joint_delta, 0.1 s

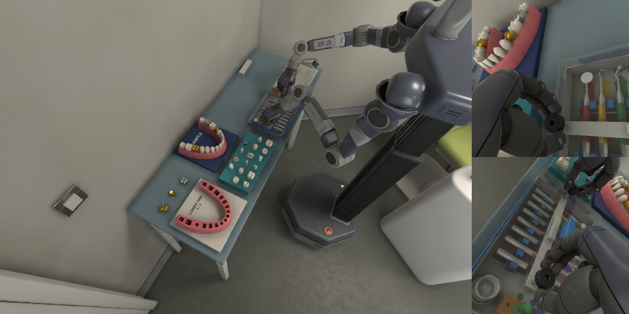R joints 53 59 -95 77 96 -62 -70, 469 -158 74, 0 0 -100, 6 100 0, 25, tips 15 27 124, 24 67 126, 6 66 125, -10 41 66, -22 39 59. L joints -25 14 -9 92 -30 -86 59, 471 68 74, -1 0 -100, -88 -47 0, 22, tips 15 -29 124, 24 -65 126, 6 -66 126, -10 -40 66, -22 -39 59. Torso joints 711. Base. Camera 253 869 1025, 24 -48 -84, -89 -45 0

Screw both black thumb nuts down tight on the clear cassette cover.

R462507520455532438400497t500502500i500500499m500497500r500500500l500500499 L476533501462471435605484t501493498i499503499m500503498r500499498l501500498 B500500500
